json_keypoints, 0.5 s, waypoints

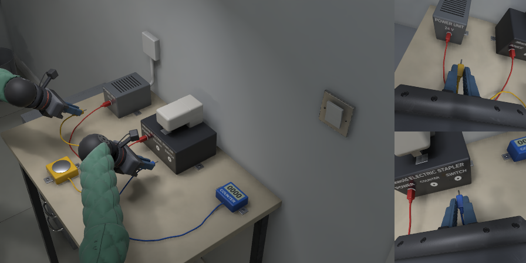R 790 312 65, 69 30 -66, 40 -92 0, 13. L 597 566 109, 68 31 -66, 42 -91 1, 13. Camera 689 -754 1082, 18 75 -64, 97 -22 1
{"right": {"points": [707.5, 276.6, 144.9, 783.4, 327.5, 65.4, 796.5, 297.2, 65.4]}, "left": {"points": [514.7, 529.3, 188.2, 603.4, 551.2, 108.7, 589.7, 581.1, 108.5]}}

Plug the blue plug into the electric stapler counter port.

{"right": {"points": [705.8, 339.6, 134.6, 784.0, 386.6, 56.1, 792.4, 368.5, 56.1]}, "left": {"points": [514.6, 529.4, 188.2, 600.8, 557.1, 108.7, 592.4, 575.3, 108.6]}}
